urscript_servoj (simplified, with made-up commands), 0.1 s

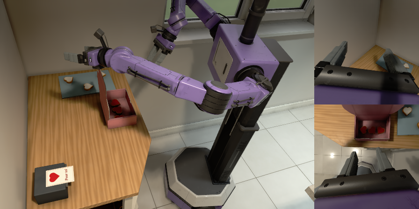R joints 125 39 77 125 68 80 40, 447 -36 307, 45 21 -86, 43 -90 0, 48. L joints 112 36 72 74 99 18 -11, 762 108 428, 80 -54 -25, -59 -78 -20, 94. Torso joints 813. Base. Camera 600 957 971, -14 -72 -68, -99 10 11
right: servoj([2.1815, 0.6811, 1.3438, 2.1732, 1.1939, 1.3944, 0.6922])
right: rq_move(126)
left: servoj([1.9580, 0.6215, 1.2610, 1.2879, 1.7197, 0.3098, -0.1901])
left: rq_move(0)
set_torso([0.813])
set_base([0.000, 0.000, 0.0000])

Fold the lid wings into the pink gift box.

right: servoj([2.1809, 0.6813, 1.3432, 2.1739, 1.1931, 1.3938, 0.6928])
left: servoj([1.9515, 0.6220, 1.2742, 1.2874, 1.7281, 0.3689, -0.2393])
set_base([0.000, 0.000, -0.0003])
